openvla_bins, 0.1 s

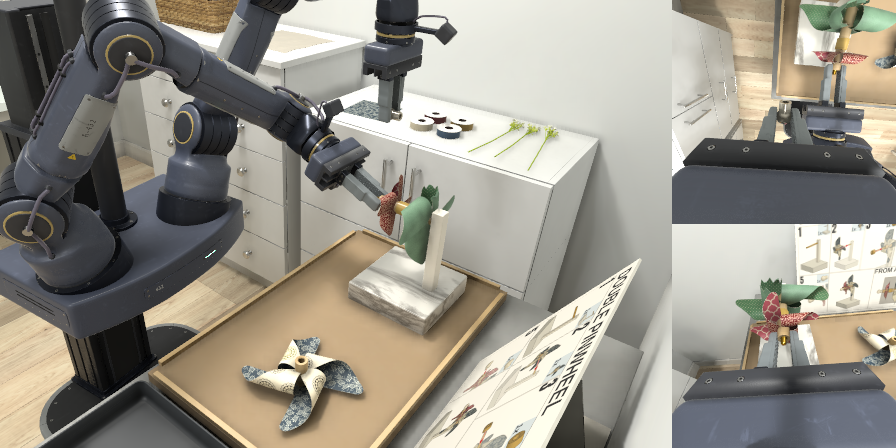R 71 -41 889, 70 66 -25, -62 39 -69, 17. L 93 -194 928, -3 86 51, -61 39 -69, 19. Base. Camera 600, 3 -86 -51

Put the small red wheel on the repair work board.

124 126 130 128 128 128 0 128 128 128 128 128 128 0 128 128 128
